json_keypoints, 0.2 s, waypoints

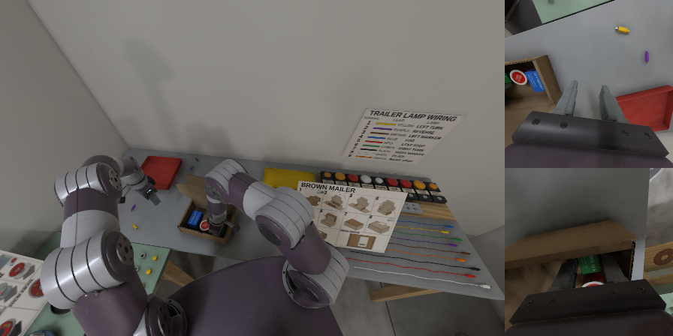R 382 31 22, 6 9 -99, -85 52 0, 45. L 545 279 162, 1 0 -100, 77 64 0, 42. Base. Camera 18 -21 856, 62 -19 -76, -29 -96 0
{"right": {"points": [374.1, 20.0, 141.6, 409.3, 14.3, 22.5, 353.8, 48.3, 22.3]}, "left": {"points": [543.9, 279.1, 281.8, 568.7, 298.4, 161.9, 520.9, 259.0, 161.7]}, "base": [0.0, 0.0, 0.000]}

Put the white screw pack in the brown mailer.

{"right": {"points": [374.4, 20.0, 141.6, 409.3, 14.8, 22.4, 354.1, 48.1, 22.3]}, "left": {"points": [544.2, 278.6, 281.3, 569.3, 298.5, 161.6, 521.6, 258.9, 161.1]}, "base": [0.2, -0.9, 0.001]}
